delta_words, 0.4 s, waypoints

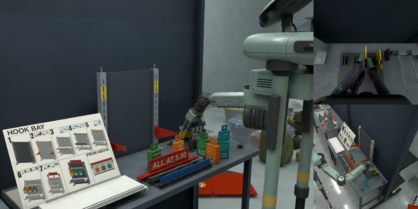R 168 499 1764, -39 82 42, 73 0 68, 2. Base. Camera 575, 0 19 98, 100 0 0

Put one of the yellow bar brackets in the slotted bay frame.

R left 59 up 144 near 60 tipaway 0 close 2 B500500500
